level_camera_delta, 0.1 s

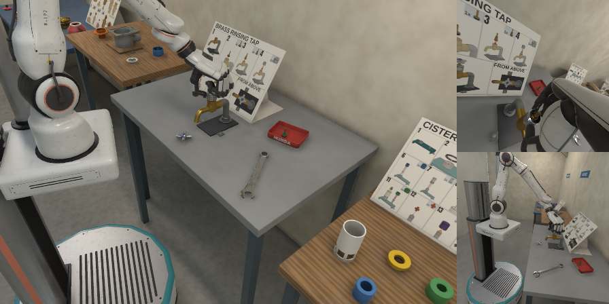R -34 598 1064, 3 100 0, 100 -3 0, 19, tips 23 35 155, 25 89 158, 9 62 105, -14 57 94, -30 55 85. Base. Camera 1570, 2 62 78, 100 -4 0

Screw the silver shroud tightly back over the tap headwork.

R499500499500539500484t501508497i501495496m500500495r500500497l501501496 B500500500
